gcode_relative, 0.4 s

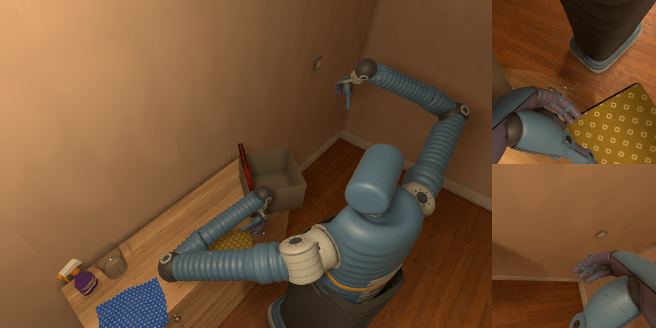R 568 -363 546, 0 0 -100, 94 -34 0, 116, tips 15 -27 139, 23 111 142, 6 111 142, -11 112 137. L 384 258 97, 1 73 -68, 0 68 73, 76, tips 15 4 142, 24 -87 142, 6 -87 142, -11 -87 138. Camera -313 597 1335, 64 -31 -71, -45 -89 -2

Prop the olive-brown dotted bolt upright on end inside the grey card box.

T1 G91 G1 X1.0 Y-0.6 Z-0.6
T2 G91 G1 X-25.1 Y-9.2 Z-54.5 A7.2 B0.1 C-5.2 S76.2
